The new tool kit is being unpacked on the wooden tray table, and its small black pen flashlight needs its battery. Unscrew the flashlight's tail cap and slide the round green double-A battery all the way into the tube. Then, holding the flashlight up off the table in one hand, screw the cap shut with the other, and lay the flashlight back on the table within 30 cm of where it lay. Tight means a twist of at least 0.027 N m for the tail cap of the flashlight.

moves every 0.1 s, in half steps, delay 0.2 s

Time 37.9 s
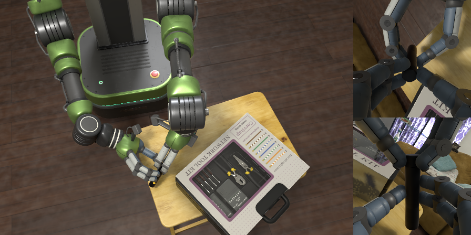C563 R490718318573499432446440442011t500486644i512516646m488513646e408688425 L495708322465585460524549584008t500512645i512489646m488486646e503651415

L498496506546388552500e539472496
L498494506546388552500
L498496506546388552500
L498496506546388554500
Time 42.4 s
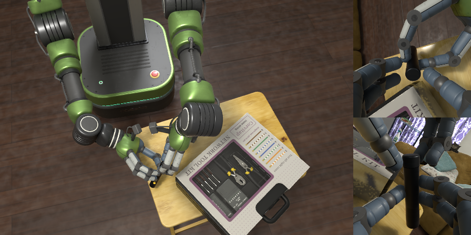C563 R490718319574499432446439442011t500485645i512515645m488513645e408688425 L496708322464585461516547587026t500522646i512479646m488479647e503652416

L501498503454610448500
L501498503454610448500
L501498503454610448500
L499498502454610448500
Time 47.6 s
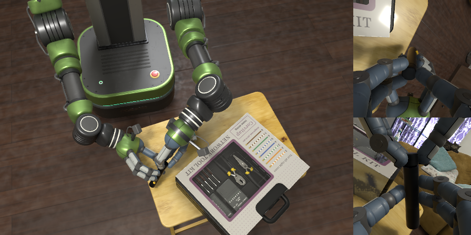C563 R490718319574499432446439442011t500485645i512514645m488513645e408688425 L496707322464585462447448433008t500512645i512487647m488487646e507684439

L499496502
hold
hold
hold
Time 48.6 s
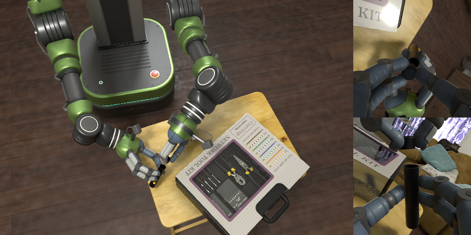C563 R490718319574499432446439442011t500485645i512514645m488513645e408688425 L498703327466587464445451433008t500512645i512487647m488487646e508685440

R495496509506496489500 L500538565515536473500
R494494513507492483500 L499540565517536474500
R493494515510490480500 L498540566517536472500
R493492517512490476500 L498540566517536472500
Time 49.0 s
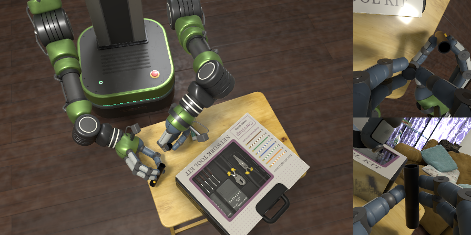C563 R490717320575497434444444439011t500485645i512514645m488513645e407688424 L498710338474594478426466442008t500512645i512487647m488487646e507687442

R492492518512490474500 L498540566515536471500
R492494518513488473500 L499542565515536473500
R492492518512488474500 L497544564515534473500
R490492518512488474500 L498556558514530475500
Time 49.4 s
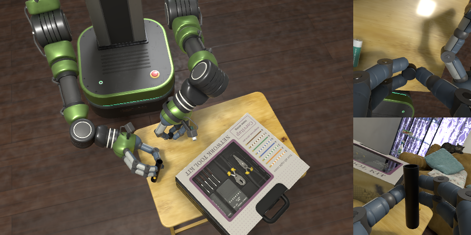C563 R489716322578491438441457432011t500485645i512514645m488513645e406687423 L498717350487599491411485458008t500512645i512487647m488487646e505689444

R490492518510490476500 L497570549513526479500
R493494517509492478500t500527487i500477489m500476488 L498562533
R496494513507492483500 L499544516504508493500
R497494510506494489500
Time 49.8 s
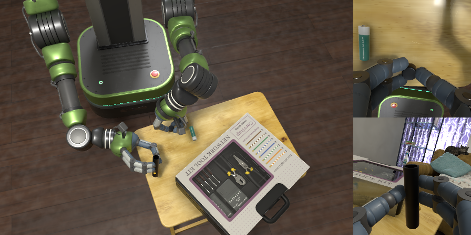C563 R487715325580483442440471426011t500485645i512514645m488513645e406685419 L498728358499600499404499472008t500512645i512487647m488487646e503692447

hold
hold
hold
hold
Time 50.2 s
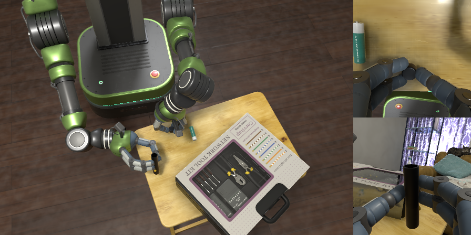C563 R487715326581481444441475423011t500485645i512514645m488513645e407683418 L498731359500600500404500473008t500512645i512487647m488487646e502692448

hold
hold
R501496504
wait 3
L499500502
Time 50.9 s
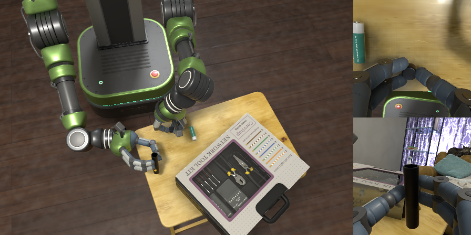C563 R487715326581481444441475423011t500485645i512514645m488513645e407683418 L498731359500600500404500473008t500512645i512487647m488487646e502692448

L499504502
L499508502
L499512502
L500512500
L499512502
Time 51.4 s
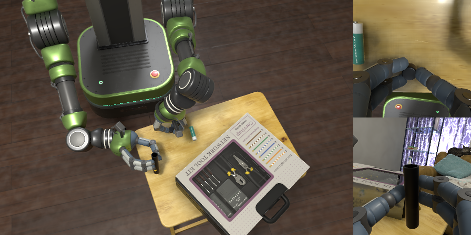C563 R487715326581481444441475423011t500485645i512514645m488513645e407683418 L498732359500600500404500473008t500512645i512487647m488487646e502692448

L499508502
L499498502
hold
hold
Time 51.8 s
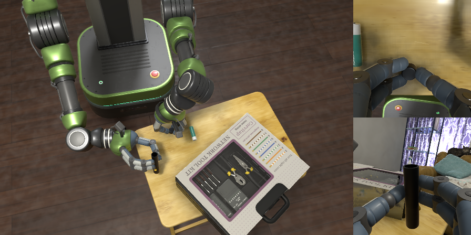C563 R487715326581481444441475423011t500485645i512514645m488513645e407683418 L498733359500600500404500473008t500512645i512487647m488487646e502692448

hold
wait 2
Lt500493497i500507497m500506498
Lt500499500i500501500m500501500
Lt500502500i500499500m500498500
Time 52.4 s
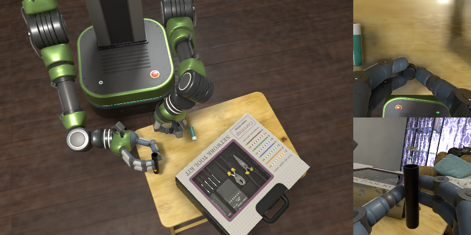C563 R487715326581481444441475423011t500485645i512514645m488513645e407683418 L498733359500600500404500473008t500512645i512487647m488487646e502692448

Lt500503500i500497500m500497500
Lt500504500i500496500m500496500
Lt500507500i500493500m500493500
Lt500508500i500493500
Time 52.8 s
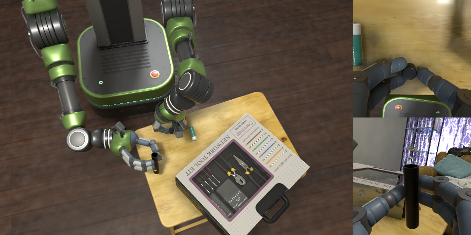C563 R487715326581481444441475423011t500485645i512514645m488513645e407683418 L498733359500600500404500473014t500515645i512484647m488484646e502692448

Rt500528486m500477489 Lt500508500m500497500
Li500499500
Lt500501500
Lt500498500i500502500m500501500
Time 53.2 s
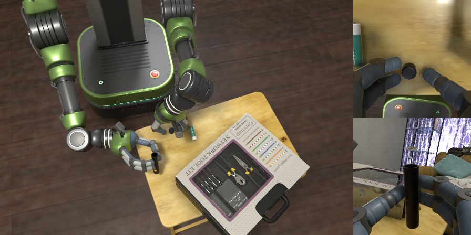C563 R487715326581481444441475423011t500485645i512514645m488513645e407683418 L498733359500600500404500473028t500524645i512478647m488479646e502692448

Lt500493499i500505499m500504499
L499498502t500490497i500507498m500507498
Lt500500501i500499500m500499500
L499496502t500504501m500497501
L499494502i500496501
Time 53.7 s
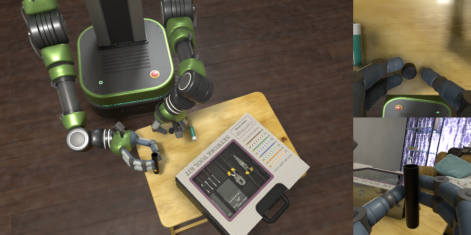C563 R487715326581481444441475423011t500485645i512514645m488513645e407683418 L498733359500600500404500473016t500516644i512483646m488483645e502692448

L499490502
L500488500
L506480500
L519468500499502502500
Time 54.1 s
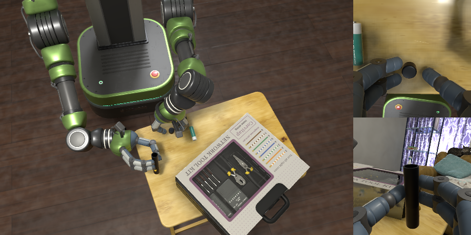C563 R487715326581481444441475423011t500485645i512514645m488513645e407683418 L498732359500600500404500473025t500522645i512480646m488480647e502692448

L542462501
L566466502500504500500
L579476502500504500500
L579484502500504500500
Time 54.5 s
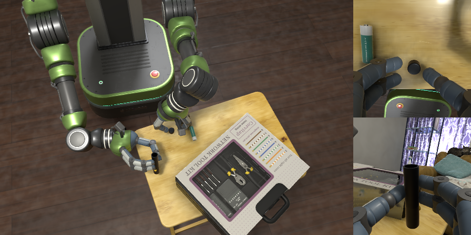C563 R487715326581481444441475423011t500485645i512514645m488513645e407683418 L503727359500600500404500474025t500522645i512480647m488480647e505690446

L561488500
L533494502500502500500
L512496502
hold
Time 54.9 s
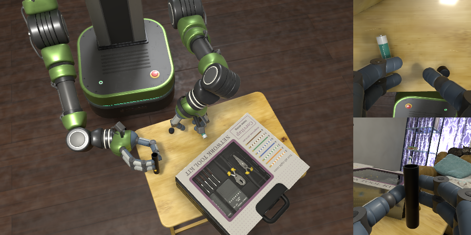C563 R487715326581481444441475423011t500485645i512514645m488513645e407683418 L515724359499600500403499476025t500522645i512480647m488480647e510688444

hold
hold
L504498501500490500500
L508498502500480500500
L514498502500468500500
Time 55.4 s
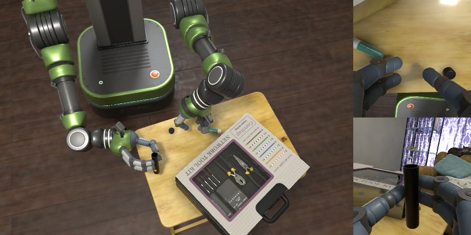C563 R487715326581481444441475423011t500485645i512514645m488513645e407683418 L516724359499600500403499476025t500522645i512480647m488480647e510688444

L518498503500460500500
L520498504500456500500
L520500504500454500500
L520498502500452500500
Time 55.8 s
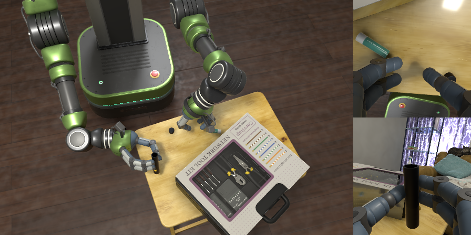C563 R487715326581481444441475423011t500485645i512514645m488513645e407683418 L519724359499600500409499458025t500522645i512480647m488480647e511690447

L520498504500452500500
L520498504500454500500
L520498504500454500500
L520498502501454498500
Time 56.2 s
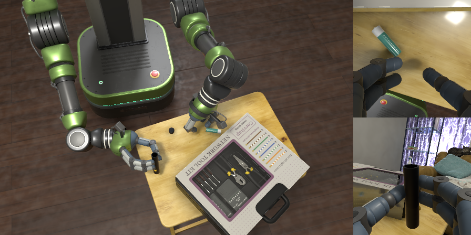C563 R487715326581481444441475423011t500485645i512514645m488513645e407683418 L522724359499600500425499434025t500522645i512480647m488480647e511693450

L520500502501452498500
L520498502499454497500
L520498504498454499500
L520498504498454499500
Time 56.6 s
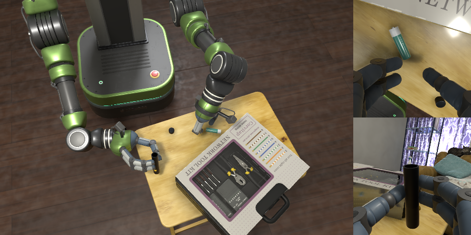C563 R487715326581481444441475423011t500485645i512514645m488513645e407683418 L526724359499600500447500415025t500522645i512480647m488480647e510694453

L520498504500454500500
L518498502500460500500
L514498502500466500500
hold
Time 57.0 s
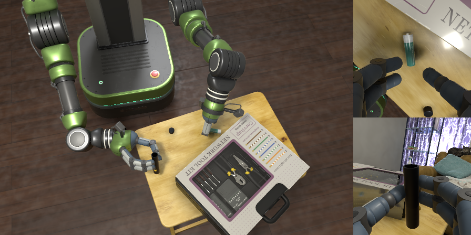C563 R487715326581481444441475423011t500485645i512514645m488513645e407683418 L530724360499600500472500404025t500522645i512480647m488480647e509696455

hold
hold
L499498502
hold
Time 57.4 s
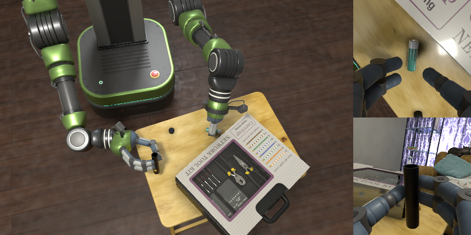C563 R487715326581481444441475423011t500485645i512514645m488513645e407683418 L531724360499600500484500401025t500522645i512480647m488480647e509696455

hold
L499516502501498498500
L499534502m500501500
L499544502501498498500t500496499i500503499m500503499
L499538502t500500501i500501500m500501500
L500526500t500497499i500503499m500503499
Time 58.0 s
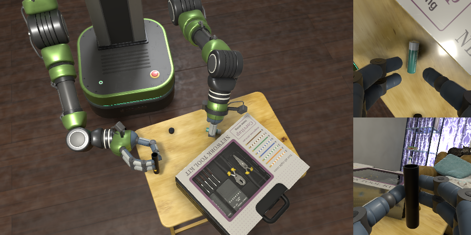C563 R487715326581481444441475423011t500485645i512514645m488513645e407683418 L531728360500600500484500401025t500522645i512480646m488480647e509697456

L500516500t500500501i500500501m500499500
hold
hold
Lt500501500
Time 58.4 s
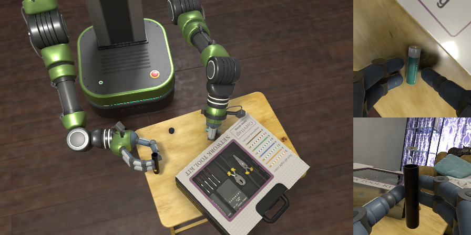C563 R487715326581481444441475423011t500485645i512514645m488513645e407683418 L531733360500600500485500401021t500520645i512481646m488482646e508697457

Lt500494500i500506500m500504501
hold
Li500506500
Lt500494500i500506500m500506500
Lt500494500i500506500m500506500
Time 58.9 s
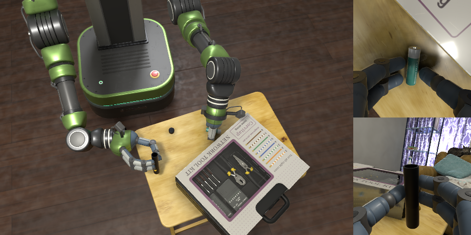C563 R487715326581481444441475423011t500485645i512514645m488513645e407683418 L531733360500600500485500401014t500515646i512485647m488484647e508697457

Lt500499499i500501499m500503499
Lt500491496i500507497m500506497
Lt500484492i500513494m500512495
Lt500478489i500518492m500516493
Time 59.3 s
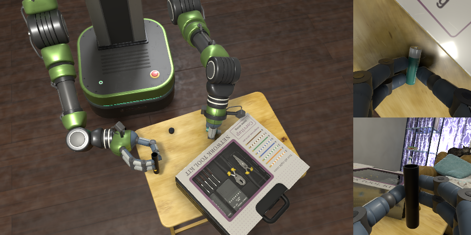C563 R487715326581481444441475423011t500485645i512514645m488513645e407683418 L531732360500600500485500401010t500514646i512487647m488486647e508697457

Lm500516493
L497500501
Lt500481490m500517493
hold
